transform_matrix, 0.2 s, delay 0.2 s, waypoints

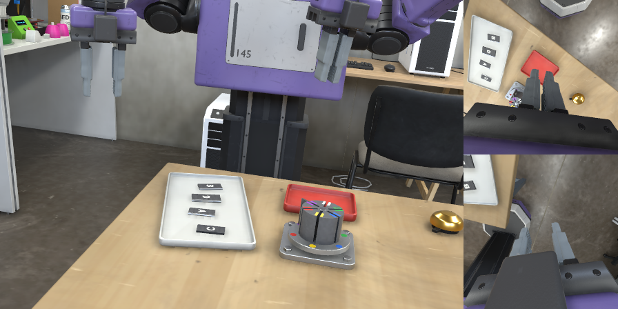R 501 -252 148, -1 -1 -100, 41 -91 0, 36. L 468 97 202, -4 -10 -99, -35 93 -8, 10. Camera 1304 23 331, -95 -7 -32, -10 99 9
right matrix: 0.914 0.406 -0.006 0.501 0.406 -0.914 -0.006 -0.252 -0.008 0.003 -1.000 0.148; gripper: 0.036
left matrix: -0.937 -0.346 -0.044 0.468 -0.340 0.935 -0.102 0.097 0.076 -0.080 -0.994 0.202; gripper: 0.010

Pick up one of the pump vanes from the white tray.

right matrix: 0.406 0.914 0.000 0.556 0.914 -0.406 -0.002 -0.153 -0.002 0.001 -1.000 0.109
left matrix: -0.554 -0.826 -0.107 0.519 -0.780 0.560 -0.281 0.093 0.292 -0.072 -0.954 0.195
